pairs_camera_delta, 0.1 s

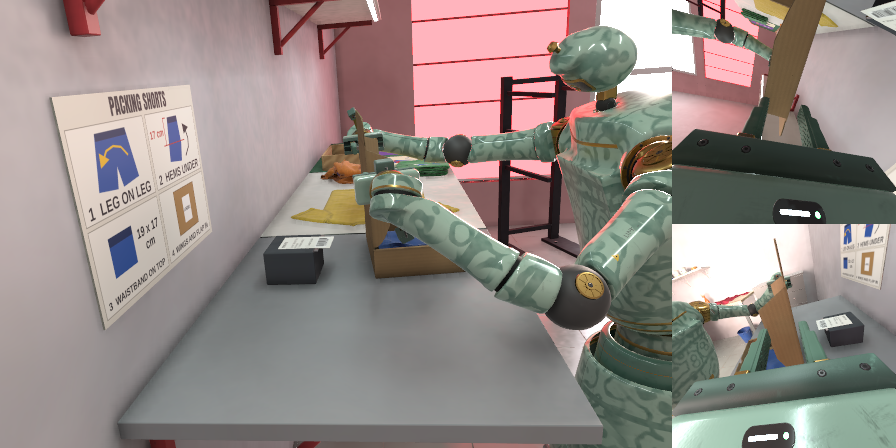R 75 -198 1329, -2 31 -95, -99 12 6, 40. L 84 -92 976, -4 -26 96, -99 14 -1, 41. Base. Camera 435, -7 -95 -29

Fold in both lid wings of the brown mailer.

R: position x=-1 y=+5 z=+0 rotation rx=-0.9 ry=-2.3 rz=+1.0 | L: position x=-2 y=+4 z=+1 rotation rx=+1.4 ry=+1.0 rz=+1.6 | base forward=+0 left=+0 turn_left=+0.0
